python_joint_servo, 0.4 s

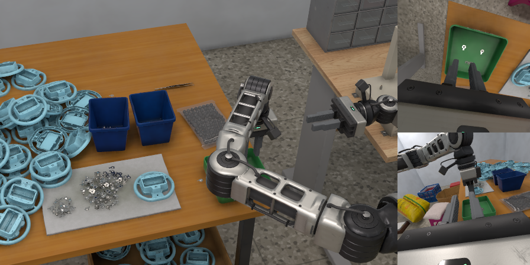R joints 61 23 -67 83 -36 38 -79, 490 103 193, 0 100 0, 100 0 0, 23. L joints 92 46 -90 84 91 -91 38, 511 262 110, 1 0 -100, 0 100 0, 23. Torso joints 287. Camera -650 806 1304, 71 -24 -66, -30 -95 3
right.servo_j([1.062, 0.402, -1.162, 1.440, -0.635, 0.664, -1.385])
right.gripper.move(0.023)
left.servo_j([1.608, 0.810, -1.569, 1.471, 1.591, -1.593, 0.661])
left.gripper.move(0.023)
torso.move(0.287)

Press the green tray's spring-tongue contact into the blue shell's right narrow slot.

right.servo_j([1.072, 0.405, -1.164, 1.446, -0.635, 0.659, -1.375])
left.servo_j([1.611, 0.809, -1.560, 1.469, 1.592, -1.605, 0.660])
torso.move(0.245)
